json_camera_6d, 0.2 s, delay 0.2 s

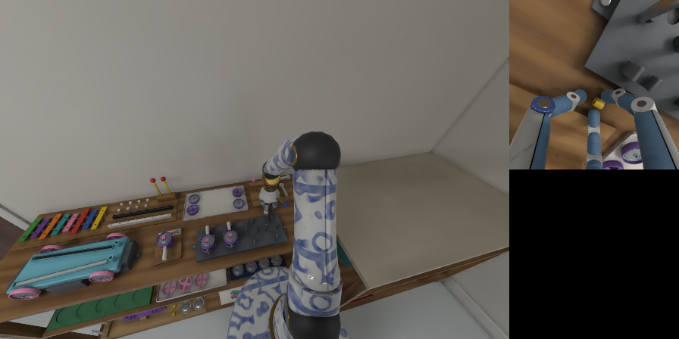R 65 189 825, -1 75 66, -97 15 -18, 25, tips 0 -21 147, 17 10 146, -18 10 147. Base. Camera 1486, 0 -75 -66
{"arm": {"position": [0.065, 0.189, 0.825], "rotation": [0.229, 0.641, -0.733, -0.973, 0.146, -0.177], "gripper": 0.025, "thumb": [0.000, -0.021, 0.147], "index": [0.017, 0.010, 0.146], "middle": [-0.018, 0.010, 0.147]}, "base": [0.000, 0.000, 0.000]}

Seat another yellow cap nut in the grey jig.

{"arm": {"position": [0.065, 0.191, 0.826], "rotation": [0.228, 0.642, -0.732, -0.974, 0.146, -0.175], "gripper": 0.017, "thumb": [0.000, -0.015, 0.147], "index": [0.013, 0.008, 0.146], "middle": [-0.013, 0.007, 0.147]}, "base": [0.000, 0.000, 0.000]}
